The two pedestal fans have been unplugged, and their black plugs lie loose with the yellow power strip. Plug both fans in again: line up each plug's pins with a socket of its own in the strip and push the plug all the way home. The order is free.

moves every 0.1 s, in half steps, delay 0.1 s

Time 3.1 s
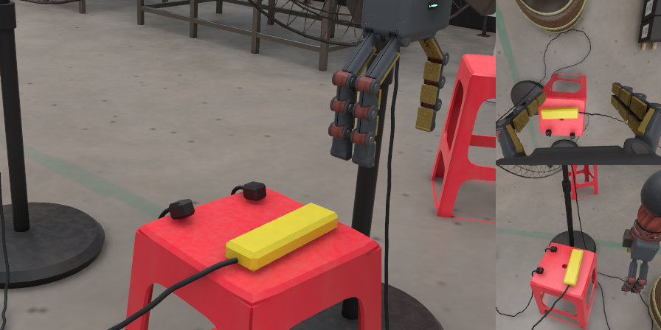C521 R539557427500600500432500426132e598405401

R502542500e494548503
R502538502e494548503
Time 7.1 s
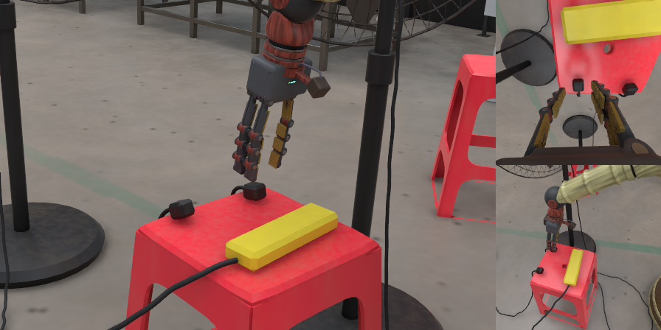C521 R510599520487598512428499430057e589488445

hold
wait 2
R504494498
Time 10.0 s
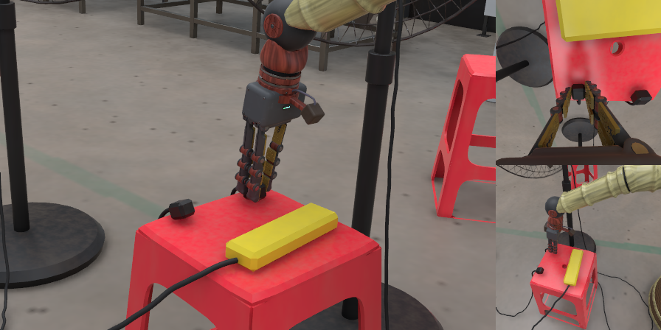C521 R509610521488598513429501430029e588499446

R504482496
R507468491500500502500
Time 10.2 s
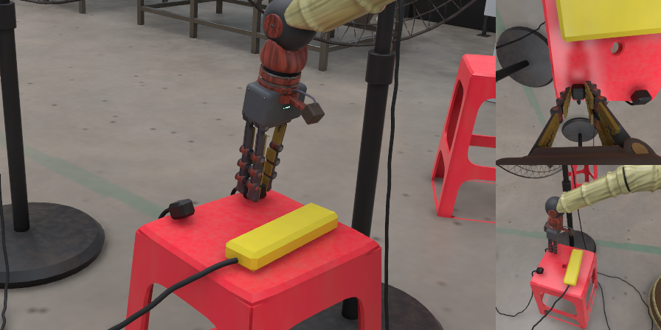C521 R509610521488598513429501430029e588499446

R516454478505498506500
R526448465507498507500
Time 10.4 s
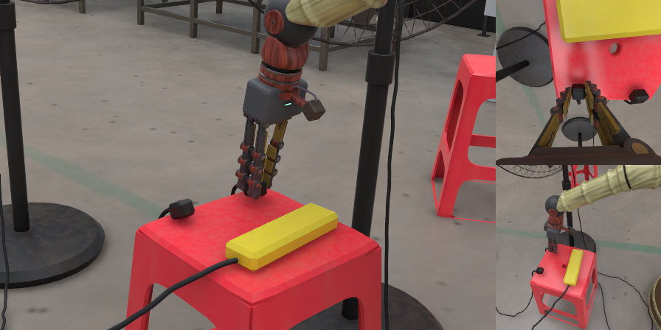C521 R509607520488598513429500430029e588495445

R537450448507498507500
R544460437505498506500
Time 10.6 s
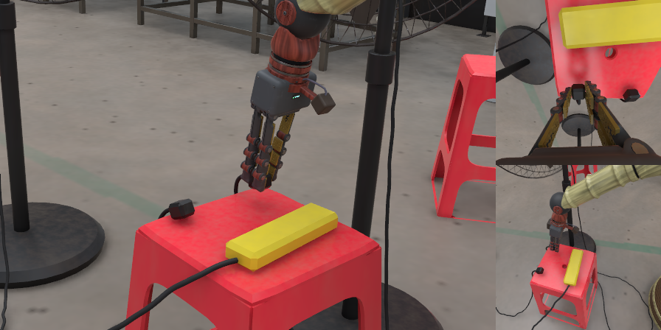C521 R511604518485598515429500429029e590482443

R551472428505498506500
R552480424502498504500
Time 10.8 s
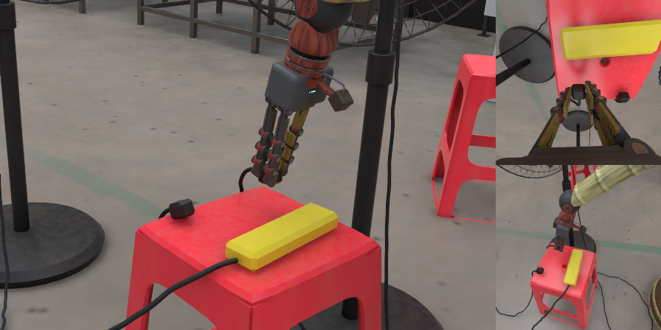C521 R516598510481596519430500429029e592470439

R551490428502498504500
R544500439503496506500
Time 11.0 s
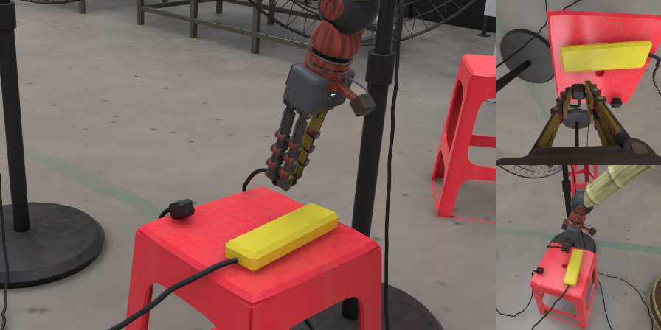C521 R521596502479595521431500428029e595461435

R531510454503496506500
R519514472502498504500
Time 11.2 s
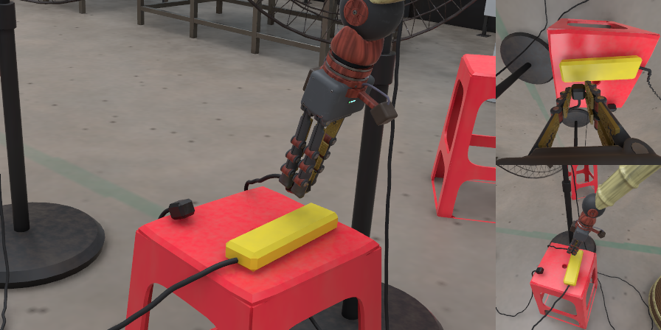C521 R526596496476595522431500427029e598456431

R510514485502500502500
R505512493
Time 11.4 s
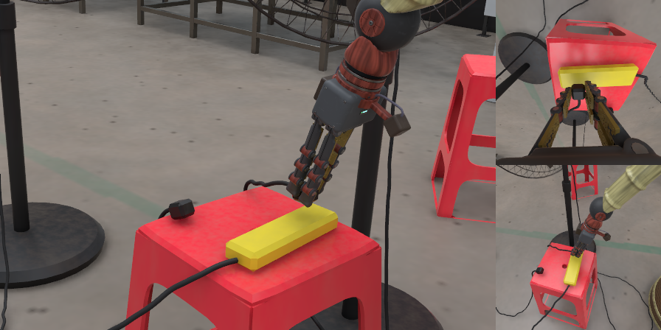C521 R528598493474594523432500427029e599455430

hold
R502498500
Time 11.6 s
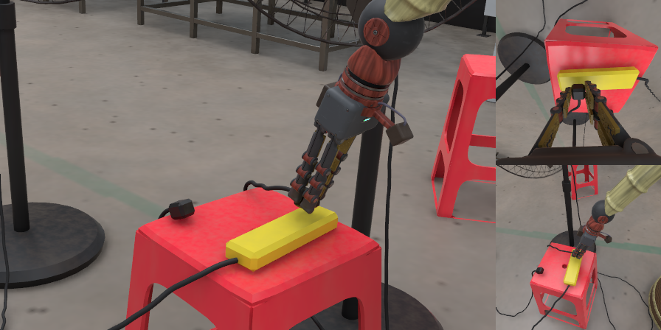C521 R528600492474594524432500427029e598456430

hold
Re487494511
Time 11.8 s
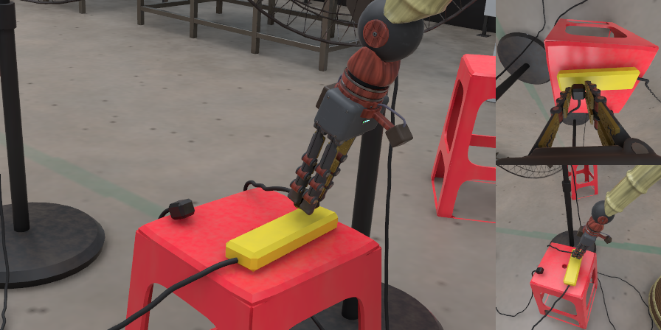C521 R528600492474594524432500427029e598456430

hold
hold
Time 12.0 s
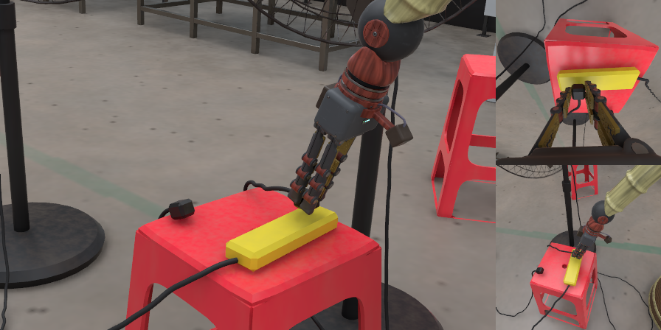C521 R528600492474594524432500427029e598456430

hold
R504500500
